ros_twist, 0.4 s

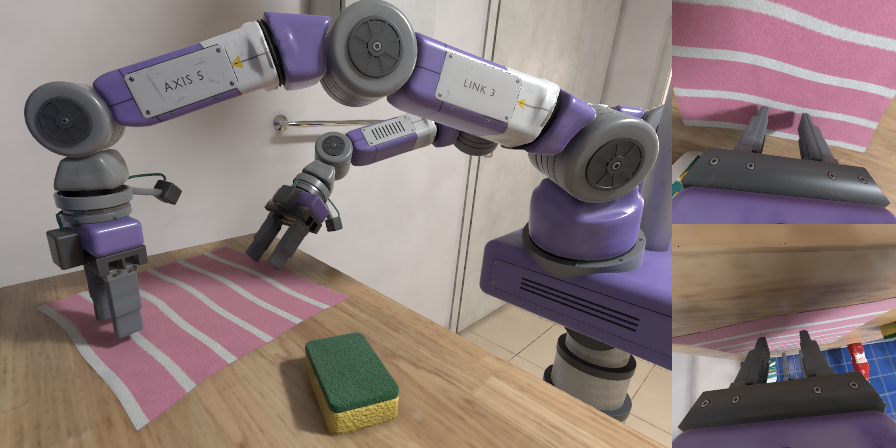R 355 483 941, -16 74 -65, -98 -21 1, 44. L 306 705 937, 0 0 -100, -98 -21 0, 43. Camera -153 749 1178, 74 -60 -31, -63 -78 1

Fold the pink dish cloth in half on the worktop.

right_twist: {linear: {x: 0.000, y: 0.000, z: -0.037}, angular: {x: 0.02, y: 0.00, z: 0.00}}
right_gripper: {position: 0.044}
left_twist: {linear: {x: 0.001, y: 0.000, z: -0.039}, angular: {x: 0.00, y: 0.00, z: 0.00}}
left_gripper: {position: 0.043}
